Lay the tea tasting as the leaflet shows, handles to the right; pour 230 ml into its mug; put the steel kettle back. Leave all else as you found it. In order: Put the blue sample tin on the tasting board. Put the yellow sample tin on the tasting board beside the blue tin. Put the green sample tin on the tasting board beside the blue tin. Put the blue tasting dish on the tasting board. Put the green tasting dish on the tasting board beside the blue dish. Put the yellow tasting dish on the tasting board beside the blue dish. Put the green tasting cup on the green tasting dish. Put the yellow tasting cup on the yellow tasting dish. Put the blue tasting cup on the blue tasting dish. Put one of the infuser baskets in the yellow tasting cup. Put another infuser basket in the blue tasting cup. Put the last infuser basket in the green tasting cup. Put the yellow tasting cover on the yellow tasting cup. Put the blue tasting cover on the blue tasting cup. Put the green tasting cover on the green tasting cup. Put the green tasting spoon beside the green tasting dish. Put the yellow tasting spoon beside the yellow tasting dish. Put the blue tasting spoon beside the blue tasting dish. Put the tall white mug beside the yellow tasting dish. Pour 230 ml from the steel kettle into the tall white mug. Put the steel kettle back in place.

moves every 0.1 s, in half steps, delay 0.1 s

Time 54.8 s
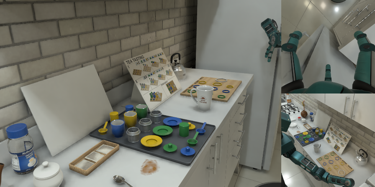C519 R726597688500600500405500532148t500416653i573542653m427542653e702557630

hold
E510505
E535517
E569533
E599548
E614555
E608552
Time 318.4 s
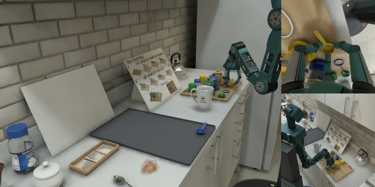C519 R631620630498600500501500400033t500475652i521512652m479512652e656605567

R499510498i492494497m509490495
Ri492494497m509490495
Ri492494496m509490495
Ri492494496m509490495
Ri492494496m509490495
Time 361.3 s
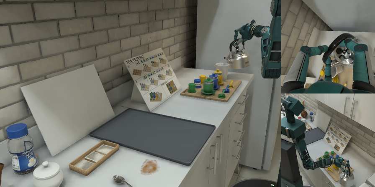C519 R655561682471552580543582463042t500491648i535520652m466520652e667588580

hold
hold
R502492495
hold
R500490496
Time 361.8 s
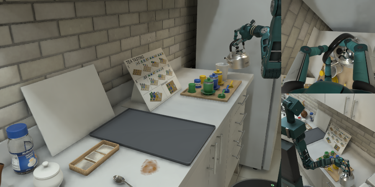C519 R655561682471552581543582463042t500491648i535520652m466520652e667588579

R502490495
hold
hold
R500494494
hold
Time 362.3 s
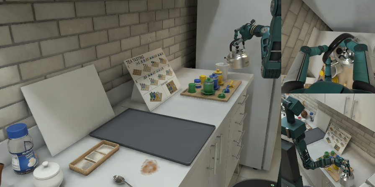C519 R655561682471552581543582463042t500491648i535520652m466520652e667588580

hold
hold
R502494495501500497500
R500494494502500495500
R494492490506500489500
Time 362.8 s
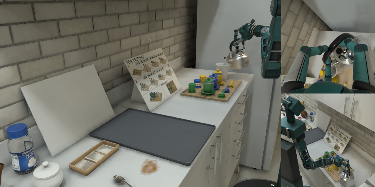C519 R655561682471552581544582463042t500491648i535520652m466520652e667588580

R483492485509500486500
R478488483512500480500
R475486480513500478500
R473484480516500475500
R473486480516500475500
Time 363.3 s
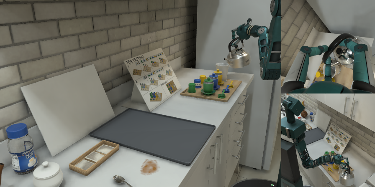C519 R650560679478549585555578469042t500491648i535520653m466520652e664589576

R473488480514500475500
R476488482512500476500
R478490483511500479500
R486492486511500483500
R494494490
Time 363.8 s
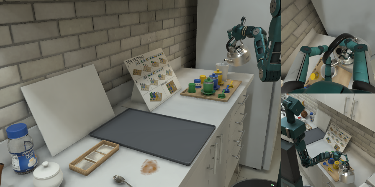C519 R644558676487544589568569476042t500491648i535520653m466520652e662590572

hold
hold
R501494497
R501494497504500494500
hold
